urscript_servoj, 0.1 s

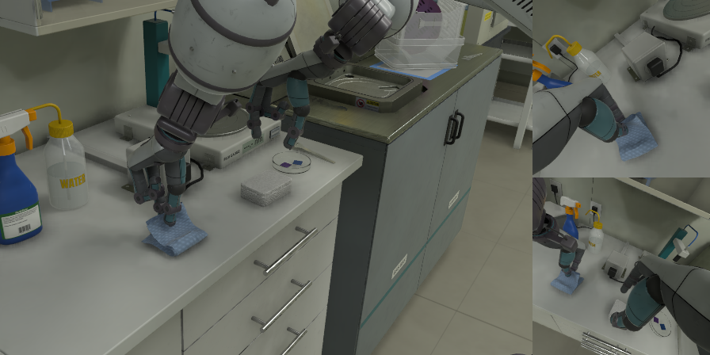R joints 120 20 -96 118 -126 83 -69, 621 157 160, 2 21 -98, 100 -8 1, 31, tips 21 22 154, 22 93 155, 9 54 93. L joints -23 147 8 105 82 -14 62, 730 348 49, -14 2 -99, -99 10 14, 0, tips 21 -46 154, 25 -64 155, 9 -56 79. Torso joints 472. Camera 166 1067 594, 40 -79 -46, -88 -48 5
servoj([2.0882, 0.3490, -1.6805, 2.0624, -2.2076, 1.4505, -1.1977]) # right
rq_move(189) # right
set_thumb([0.021, 0.022, 0.154]) # right
set_index([0.022, 0.093, 0.155]) # right
set_middle([0.009, 0.054, 0.093]) # right
servoj([-0.4057, 2.5588, 0.1403, 1.8367, 1.4333, -0.2396, 1.0885]) # left
rq_move(255) # left
set_thumb([0.021, -0.046, 0.154]) # left
set_index([0.025, -0.064, 0.155]) # left
set_middle([0.009, -0.056, 0.079]) # left
set_torso([0.472])

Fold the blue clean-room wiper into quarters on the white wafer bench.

servoj([2.0882, 0.3462, -1.6805, 2.0614, -2.2073, 1.4517, -1.1968]) # right
set_thumb([0.021, 0.022, 0.153]) # right
set_index([0.021, 0.094, 0.155]) # right
servoj([-0.4537, 2.5175, 0.2224, 1.7740, 1.7362, -0.3533, 0.7595]) # left
set_thumb([0.022, -0.057, 0.151]) # left
set_index([0.027, -0.053, 0.151]) # left
